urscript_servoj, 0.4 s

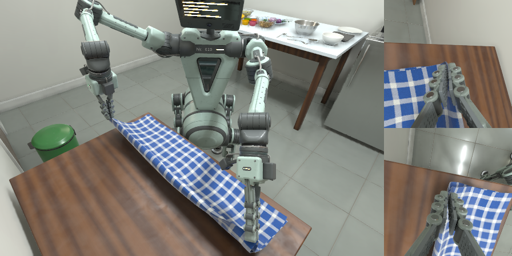R joints -36 127 37 94 -63 91 -19, 511 -383 864, -10 -10 -99, -70 72 0, 3. L joints 97 -7 -109 12 -85 46 -100, 931 52 857, 74 -5 -67, 54 -55 64, 2. Torso joints 207. Camera 1164 -86 1339, -77 1 -63, -1 100 2
servoj([-0.6232, 2.2229, 0.6409, 1.6399, -1.1055, 1.5869, -0.3338]) # right
rq_move(249) # right
servoj([1.6887, -0.1192, -1.9025, 0.2180, -1.4774, 0.8068, -1.7503]) # left
rq_move(250) # left
set_torso([0.207])

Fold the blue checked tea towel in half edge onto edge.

servoj([-0.6351, 2.2299, 0.6397, 1.6045, -1.1061, 1.5895, -0.3609]) # right
rq_move(243) # right
rq_move(243) # left
